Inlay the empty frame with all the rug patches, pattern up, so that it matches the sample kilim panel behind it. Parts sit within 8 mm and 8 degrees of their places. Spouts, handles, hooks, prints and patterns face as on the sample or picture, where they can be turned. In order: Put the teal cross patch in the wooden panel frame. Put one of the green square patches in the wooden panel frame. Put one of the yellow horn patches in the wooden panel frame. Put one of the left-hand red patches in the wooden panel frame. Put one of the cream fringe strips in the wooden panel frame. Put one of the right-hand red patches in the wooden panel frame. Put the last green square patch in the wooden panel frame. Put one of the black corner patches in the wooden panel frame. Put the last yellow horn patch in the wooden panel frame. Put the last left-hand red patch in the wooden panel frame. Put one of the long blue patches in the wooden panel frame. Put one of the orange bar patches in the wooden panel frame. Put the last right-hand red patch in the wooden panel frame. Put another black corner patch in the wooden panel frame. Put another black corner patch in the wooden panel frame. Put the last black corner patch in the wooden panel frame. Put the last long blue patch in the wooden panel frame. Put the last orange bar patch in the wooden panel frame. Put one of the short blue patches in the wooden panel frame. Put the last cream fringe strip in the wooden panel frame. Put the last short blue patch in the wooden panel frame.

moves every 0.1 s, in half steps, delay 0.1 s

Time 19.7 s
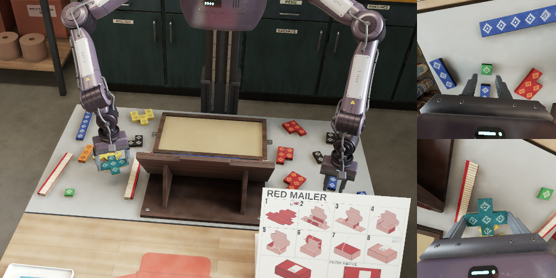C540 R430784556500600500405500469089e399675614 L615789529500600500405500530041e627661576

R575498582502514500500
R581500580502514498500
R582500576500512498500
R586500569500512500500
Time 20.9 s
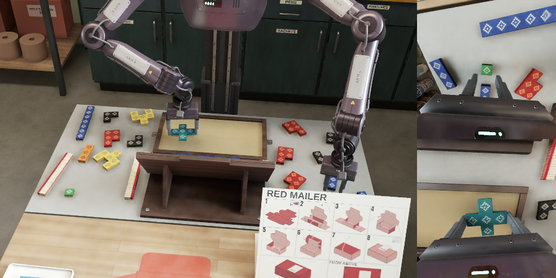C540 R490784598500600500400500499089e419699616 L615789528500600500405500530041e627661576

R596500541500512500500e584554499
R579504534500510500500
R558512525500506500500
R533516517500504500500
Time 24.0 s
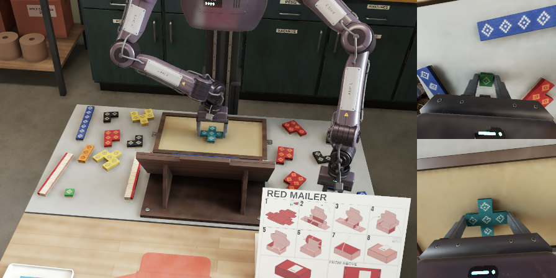C540 R513795607500600500400500508101e435708613 L614798526500600500404500530029e620669573

hold
hold
R498496502 L498494502500500500494
R498486502 L498486502
R498476502 L498474502
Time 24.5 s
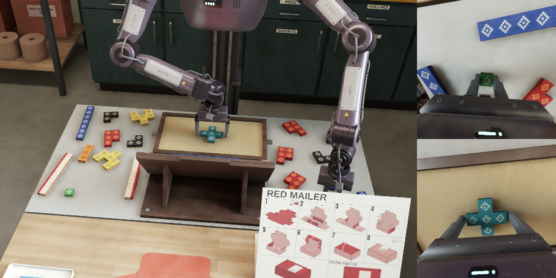C540 R513794607500600500400500508101e435708614 L614797526500600500405500530029e621668573

R494468504e496500504 L496464506
R487464507500498500500 L489460515
R469470513500494500500 L471462534500498500500
R451480520500492500500 L450468554502496500500e525474516
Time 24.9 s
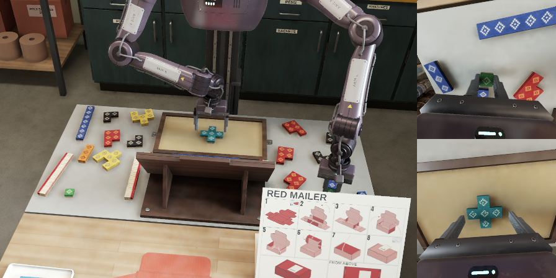C540 R510787608500600500400500506101e432707616 L611790530500600500404500529029e627662576

R436490527500492500500 L433474572500494500500e523478516
R426496532500490500500 L424476582500494500500
R424500532500488500500 L423482586500494500500
R424500532500490500500 L424486584500492500500
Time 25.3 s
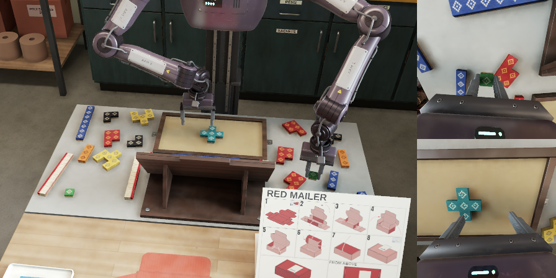C540 R494786614500600500400500498101e417698617 L595785547500600500403500525029e632658581

R424500532500490500500 L424494584502492500500
R424500532500488500500e440434503 L424498584502494500500e489514493
R424500532500488500500e446434504 L422498584500494500500e485518489
R424502532500490500500 L422500584500494500500e481526487
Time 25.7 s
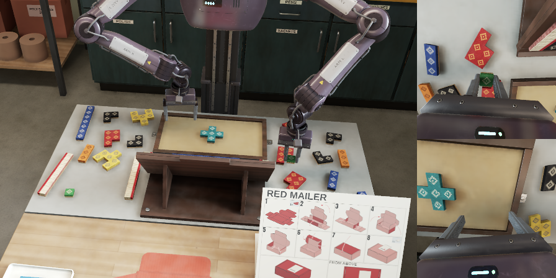C540 R478786621500600500401500490101e403684618 L579784565500600500402500519029e631662580

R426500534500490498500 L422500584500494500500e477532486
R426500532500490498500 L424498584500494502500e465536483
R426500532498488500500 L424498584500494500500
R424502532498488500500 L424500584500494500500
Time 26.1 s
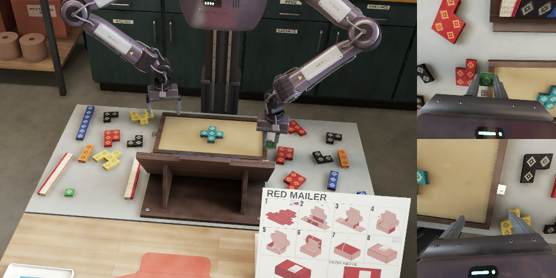C540 R461786628500600500402500482101e394670625 L562784584500600500401500514029e623670577

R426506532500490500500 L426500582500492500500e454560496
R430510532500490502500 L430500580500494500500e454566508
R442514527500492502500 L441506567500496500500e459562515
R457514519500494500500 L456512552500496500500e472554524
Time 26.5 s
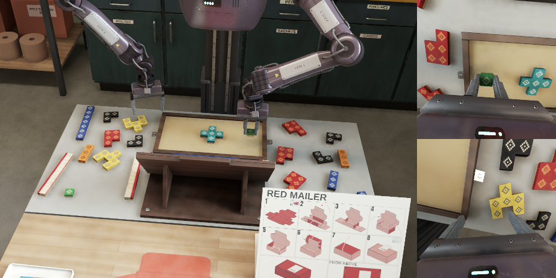C540 R446788634500600500403500474101e391662631 L546784600501600500400501510029e613684578

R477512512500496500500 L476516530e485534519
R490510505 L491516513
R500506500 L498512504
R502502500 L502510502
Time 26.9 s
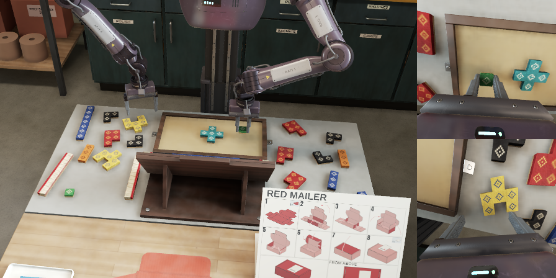C540 R442790636500600500404500473101e391661632 L542788604501600500400501508029e610689581

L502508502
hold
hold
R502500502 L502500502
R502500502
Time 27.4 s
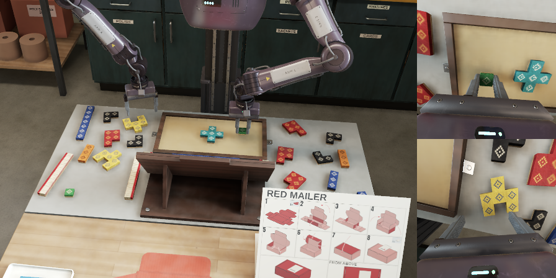C540 R442791636500600500404500473101e391662632 L542789605501600500400501509029e610689581

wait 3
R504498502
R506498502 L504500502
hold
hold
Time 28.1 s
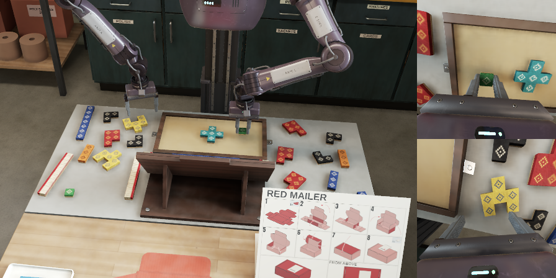C540 R443790636500600500404500473101e391662632 L543789605501600500400501509029e610689581

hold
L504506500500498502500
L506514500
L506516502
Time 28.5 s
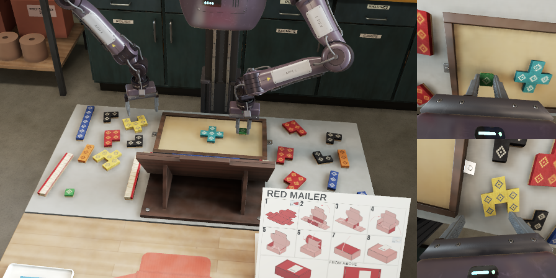C540 R443790636500600500404500473101e391662632 L543790604500600500400500508029e611689581

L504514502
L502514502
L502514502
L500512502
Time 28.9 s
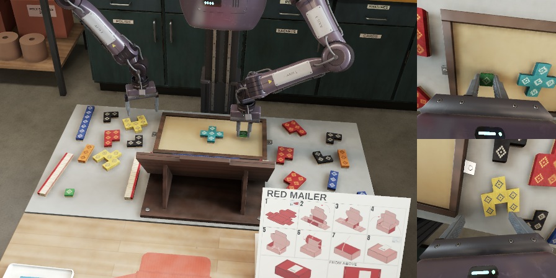C540 R443790636500600500404500473101e391662632 L543793604500600500400500508029e611690582

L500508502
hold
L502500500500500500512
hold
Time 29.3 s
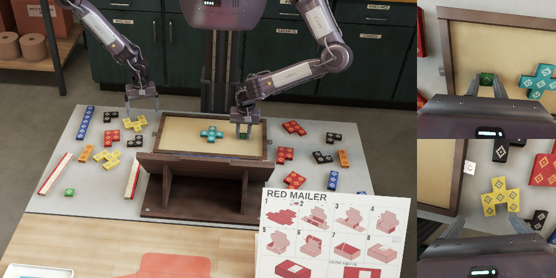C540 R443790636500600500404500473101e391662632 L543795604500600500400500508029e610690582

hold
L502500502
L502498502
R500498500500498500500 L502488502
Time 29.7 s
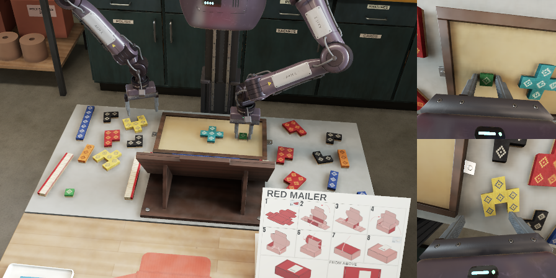C540 R443790636500600500404500473101e391662632 L543795604500600500400500508041e610690582

R498498496 L502476500498498500500e506492494
R493500485498496500500 L506468496
R488500475500494500500 L511464491500494500540
R485498467500492500500 L524470470500486500540
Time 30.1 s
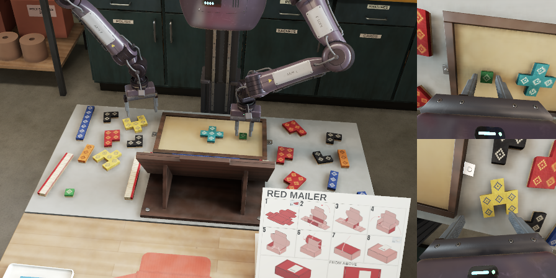C540 R441791633500600500405500470101e391661632 L544789603500600500400500506041e613688581

R483498463500492500500 L540482449500476500540
R485498467500494500500 L553492432500468500540e547460506
R490498477500496500500 L560498423500464500540e545458506
R495498486500496500500 L562500417500464500535
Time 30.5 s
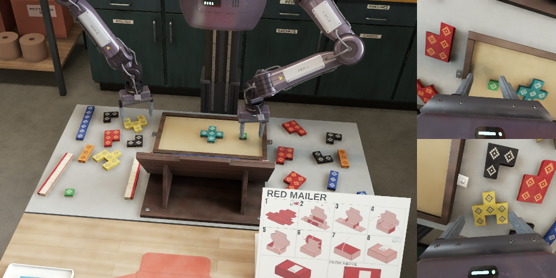C540 R437790626500600500406500465101e390659631 L553786591500600500401500486073e622680583

R498500496 L562500417500464500500
L562498419500462500500
L562498419500462500500
L564500417500462500500e516478503
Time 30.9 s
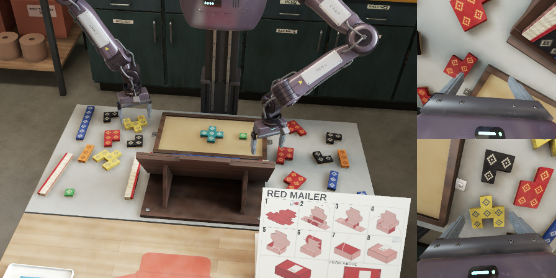C540 R437790624500600500407501464101e390659631 L567786572500600500409500458101e629674586

L562502417500464500500e510482497
L560506419498464500500e504490498
L558510423498464500500e498496494
L549512438500470500500
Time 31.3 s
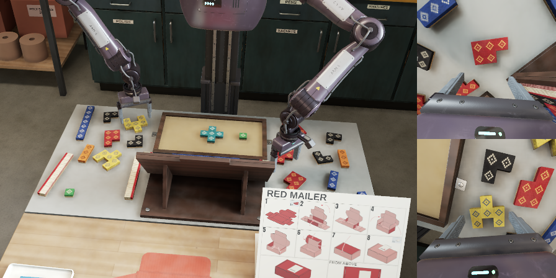C540 R437790624500600500407500464101e390659631 L580787553500600500425500434101e630671585

L536512453500478500500
L520512472500488500500
L509510489
L504506498498498500500e496512504
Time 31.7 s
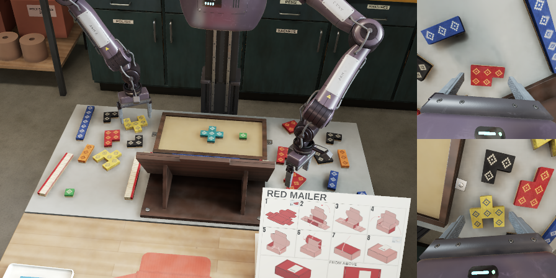C540 R437790624500600500407500464101e390659631 L587790544500600500435500424101e629672584

Le499514508
hold
L500500502
hold
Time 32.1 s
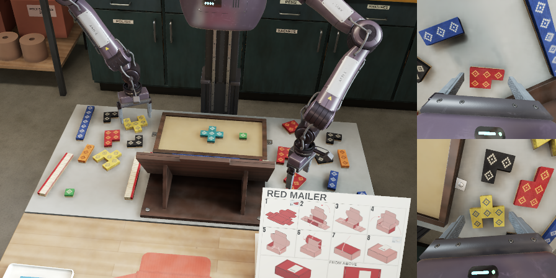C540 R437790624500600500407500464101e390659631 L587791544499600500435499424101e629673585

hold
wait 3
L498498502
hold
hold
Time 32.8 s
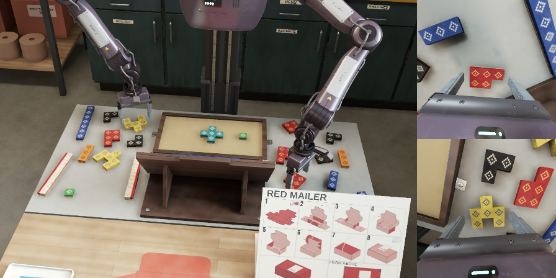C540 R437790624500600500407500464101e390659631 L587790544500600500435499424101e629673585

hold
R498508502
R498518502498500502500
R498524502
R500526502500500500500
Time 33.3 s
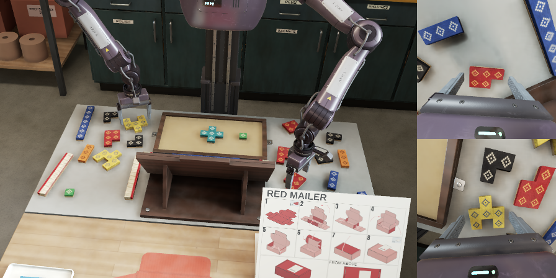C540 R437793624500600500407500464101e391662630 L587790544500600500435499424101e629673585

R500522502
R500516502
R502510502
R500504502500500500485
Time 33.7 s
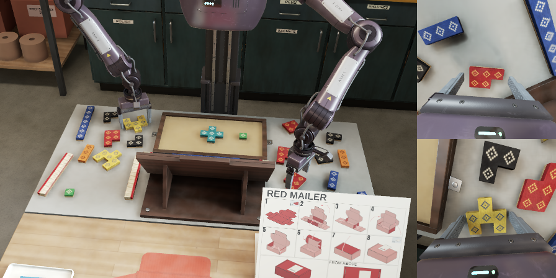C540 R436798624500600500407500464101e392665628 L587790544500600500435499424101e629673585

hold
hold
hold
hold
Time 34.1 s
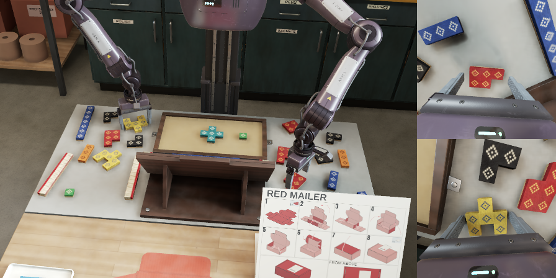C540 R436798624500600500407500464089e392665628 L587790544500600500435499424101e629673585

hold
R500498500500500500495
R500488500
R502476502
R506466502
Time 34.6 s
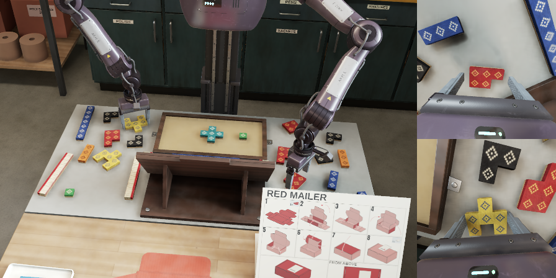C540 R436796624500600500407500464089e391663629 L587790544500600500435499424101e629673585

R516462499500494500500
R542464493500484500500
R571468486498476500500e506514473
R595474482500468500500
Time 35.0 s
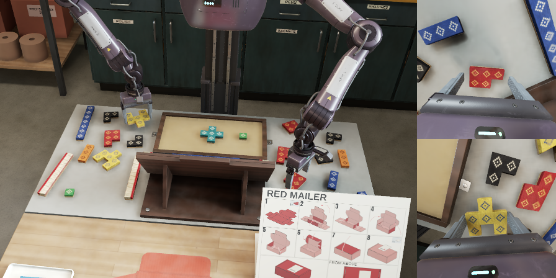C540 R443789623500600500410500457089e391662628 L587790544500600500435499424101e629674585

R605478480500462500500
R611482479500462500500
R611488481500462500500
R609494481500462500500e568578426
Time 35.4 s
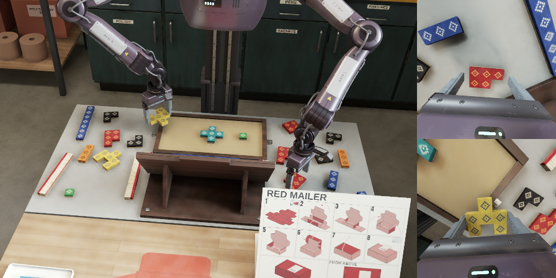C540 R466784618500600500426500433089e399675615 L587791544500600500435499424101e629673585

R609498479500460500500e584580427
R609498479500460500500e595576438
R609498481500462500500e604570448
R609500479500462500500e613560453
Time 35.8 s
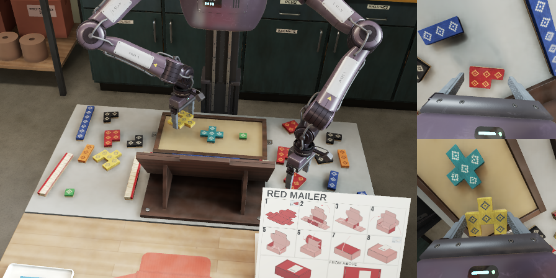C540 R491784613501600500449500414089e419692601 L587790544499600500435499424101e629673585

R609500479500460502500e617550459
R607498481500462500500e617536463
R603498482500464500500e610522467
R585506485500468500500
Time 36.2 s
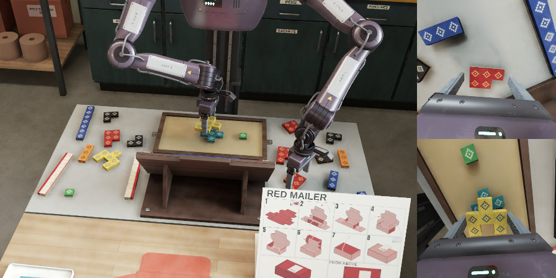C540 R515784608500600500476500403089e445701593 L587791544499600500435499424101e629673585

R565512489500476500500
R536514493500486498500
R514512497498494498500
R502512502
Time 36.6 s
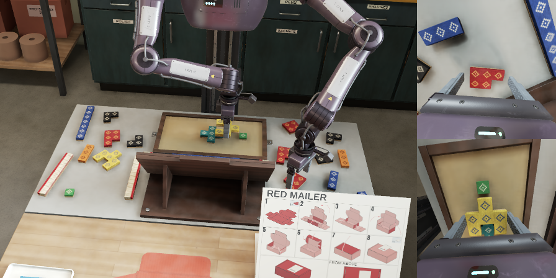C540 R527787605500600500492500400089e455701591 L587791544499600500435499424101e629673585

R500510504
R498506502
R498502502
R498502502
